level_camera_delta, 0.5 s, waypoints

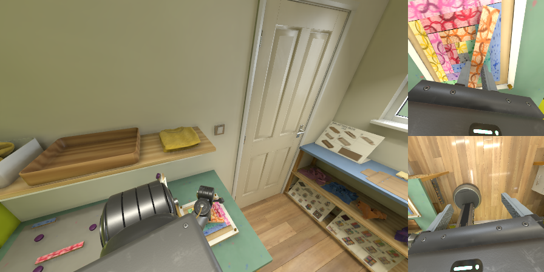R 493 395 -137, 0 100 0, 49 0 -87, 110. L 11 782 464, 0 100 0, 0 0 -100, 25. Base. Head 61 28. Camera 849, 0 47 88, 100 0 0

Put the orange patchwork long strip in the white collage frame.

R500500500 L478501619501457499493 B500500500 E499500
